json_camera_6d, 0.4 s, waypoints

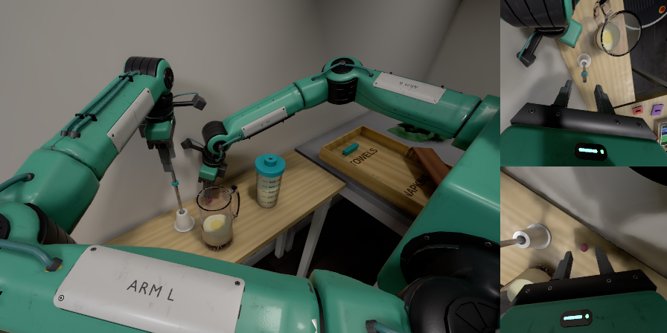R -139 71 817, -22 73 65, 16 -63 76, 45. L -202 -16 619, -2 77 64, 13 63 -76, 45. Base. Camera 641, 2 -77 -64
{"right": {"position": [-0.139, 0.071, 0.817], "rotation": [-0.961, -0.275, -0.020, 0.164, -0.627, 0.762], "gripper": 0.045}, "left": {"position": [-0.202, -0.016, 0.619], "rotation": [0.991, -0.069, 0.112, 0.130, 0.632, -0.764], "gripper": 0.045}, "base": [0.000, 0.000, 0.000]}

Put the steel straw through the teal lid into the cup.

{"right": {"position": [-0.143, 0.094, 0.835], "rotation": [-0.959, -0.283, -0.030, 0.161, -0.625, 0.764], "gripper": 0.028}, "left": {"position": [-0.201, 0.004, 0.633], "rotation": [0.991, -0.069, 0.111, 0.130, 0.632, -0.764], "gripper": 0.022}, "base": [0.000, 0.000, 0.000]}
